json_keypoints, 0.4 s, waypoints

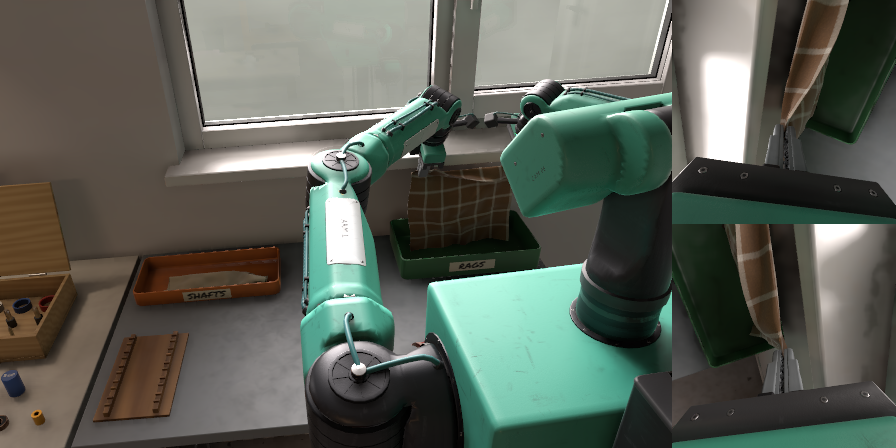R 823 -254 232, 44 1 -90, 90 -5 44, 2. L 836 -36 236, 44 1 -90, -90 4 -44, 3. Base. Camera -316 307 829, 85 -10 -52, -14 -99 -4
{"right": {"points": [770.7, -255.6, 340.3, 813.3, -253.8, 227.5, 833.4, -254.9, 237.4]}, "left": {"points": [783.6, -37.3, 344.3, 825.8, -36.0, 231.3, 846.5, -37.0, 241.4]}, "base": [0.0, 0.0, 0.000]}

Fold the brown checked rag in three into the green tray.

{"right": {"points": [750.2, -255.2, 327.3, 793.4, -253.5, 215.0, 811.4, -254.4, 223.7]}, "left": {"points": [762.9, -36.6, 331.3, 803.6, -34.8, 217.7, 826.4, -35.8, 228.7]}, "base": [-0.1, -0.6, 0.000]}
